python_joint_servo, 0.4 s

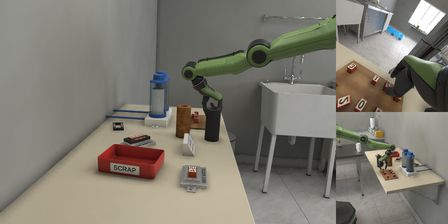R joints 60 33 13 -113 164, 442 -511 57, -5 -10 -99, -96 28 2, 18, tips 15 24 124, 15 70 125, 7 44 74, -10 40 66. Torso joints 761. Base. Camera 928 683 376, -22 -94 -24, -97 22 4
arm.servo_j([1.042, 0.572, 0.235, -1.970, 2.862])
arm.gripper.move(0.018)
arm.move_thumb(0.015, 0.024, 0.124)
arm.move_index(0.015, 0.070, 0.125)
arm.move_middle(0.007, 0.044, 0.074)
arm.move_ring(-0.010, 0.040, 0.066)
torso.move(0.761)
base.move(0.000, 0.000, 0.000)

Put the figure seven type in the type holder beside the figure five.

arm.servo_j([0.931, 0.547, 0.374, -1.974, 2.912])
arm.move_index(0.016, 0.070, 0.125)
arm.move_ring(-0.010, 0.040, 0.065)
